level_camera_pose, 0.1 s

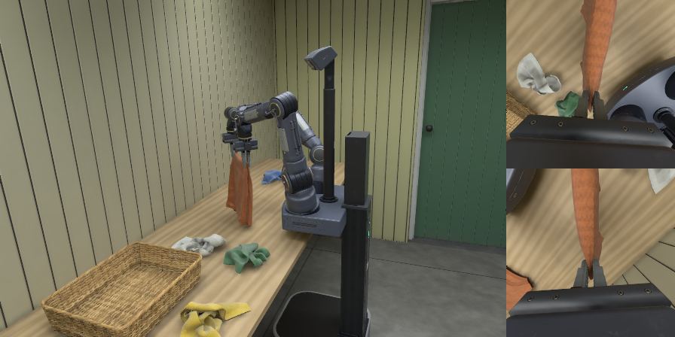R -125 467 1910, 0 100 0, -94 0 -34, 8. L -56 467 1704, 0 100 0, 94 0 34, 8. Base. Camera 1612, -1 28 96, 100 5 0
R469617728500600500406500466008 L486617676500600500594500534008 B500500500

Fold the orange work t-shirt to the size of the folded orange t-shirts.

R474616727500600500402500482007 L482616673500600500599500517005
